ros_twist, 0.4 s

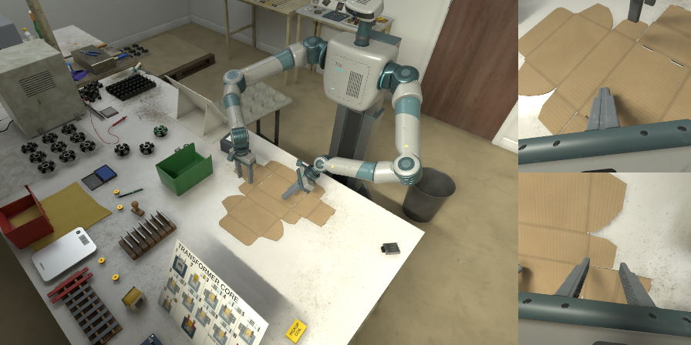R 666 -182 834, -2 7 -100, 0 -100 -7, 60. L 612 25 807, 43 -43 -79, -70 -71 0, 0. Base. Camera 1480 620 2015, -53 -47 -71, -65 76 -1

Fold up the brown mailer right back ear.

right_twist: {linear: {x: 0.006, y: 0.002, z: -0.045}, angular: {x: 0.00, y: 0.00, z: 0.00}}
right_gripper: {position: 0.060}
left_twist: {linear: {x: 0.000, y: 0.000, z: -0.001}, angular: {x: 0.00, y: 0.00, z: -0.01}}
left_gripper: {position: 0.000}
cmd_vel: {linear: {x: 0.000, y: 0.000}, angular: {z: 0.000}}
